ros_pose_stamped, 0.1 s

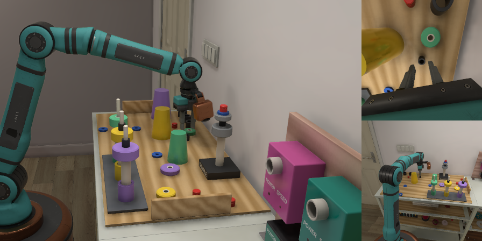R 724 276 889, 0 0 -100, 74 67 0, 34. Base. Camera 1162 -1150 1436, -29 90 -33, 95 32 4
pose: {position: {x: 0.7240, y: 0.2764, z: 0.8894}, orientation: {x: -0.407, y: -0.914, z: 0.001, w: 0.000}}
gripper: {position: 0.0339}
base: {forward: 0.0000, left: 0.0000, turn_left: 0.000}

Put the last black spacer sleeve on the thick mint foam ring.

pose: {position: {x: 0.7239, y: 0.2762, z: 0.8800}, orientation: {x: -0.407, y: -0.914, z: 0.001, w: 0.000}}
base: {forward: -0.0001, left: 0.0002, turn_left: 0.000}
